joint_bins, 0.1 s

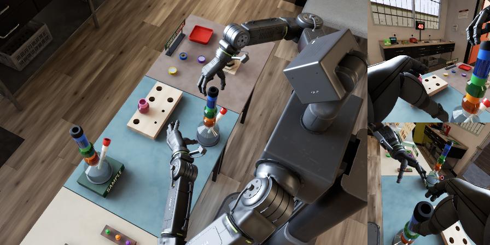R joints 49 67 -47 129 95 -62 10, 384 -144 344, -25 24 -94, 64 77 2, 56, tips 14 5 104, 21 73 105, 6 74 105, -9 35 48, -18 33 45. L joints 32 54 -65 130 16 -26 87, 403 17 262, 0 -77 -64, -94 23 -26, 81, tips 13 10 103, 18 -89 104, 3 -90 105, -11 -90 102, -24 -88 86. Torso joints 881. Base. Camera 121 509 1257, 27 -45 -85, -86 -50 0

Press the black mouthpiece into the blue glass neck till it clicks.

130 127 131 118 140 124 121 255 128 124 127 128 132 127 127 131 128 128 127 131 128 128 128 128 128 128 128 128 128 128 255 128 128 128 128 128 128 128 128 128 128 128 128 128 128 128 128 128 128 128
